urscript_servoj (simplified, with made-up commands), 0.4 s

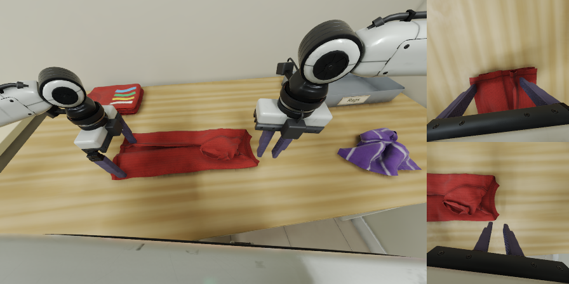R joints 112 40 -104 121 103 -81 80, 376 -137 94, 4 0 -100, -2 -100 0, 31. L joints 76 70 -78 119 84 -90 -34, 388 310 16, 1 0 -100, 99 13 1, 124. Torso joints 275. Base. Head 3 53. Camera 144 4 436, 60 3 -80, 5 -100 0
right: servoj([1.9622, 0.6901, -1.8214, 2.1060, 1.7926, -1.4180, 1.3892])
right: rq_move(194)
left: servoj([1.3208, 1.2135, -1.3683, 2.0793, 1.4735, -1.5726, -0.5861])
left: rq_move(8)
set_torso([0.275])
set_base([0.000, 0.000, 0.0000])
set_head([0.0517, 0.9205])

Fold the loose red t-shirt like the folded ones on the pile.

right: servoj([1.9624, 0.6604, -1.8348, 2.1114, 1.7713, -1.3870, 1.3228])
left: servoj([1.3278, 1.2320, -1.3575, 2.0755, 1.4935, -1.5881, -0.5921])
set_base([0.000, 0.000, 0.0003])
set_head([0.0529, 0.9186])
